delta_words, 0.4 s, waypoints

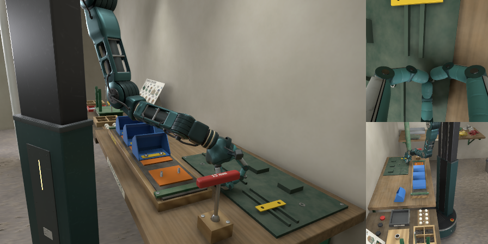R 174 370 655, 43 90 -7, -90 43 3, 9, tips 0 -7 135, 13 8 137, -14 8 136. Base. Camera 1242, 1 26 97, 100 -4 0

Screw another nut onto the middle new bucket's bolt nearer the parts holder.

R right 3 up 23 away 6 tipnear 28 ccw 17 tipleft 11 close 9t500500500i496498498m504498498 B500500500
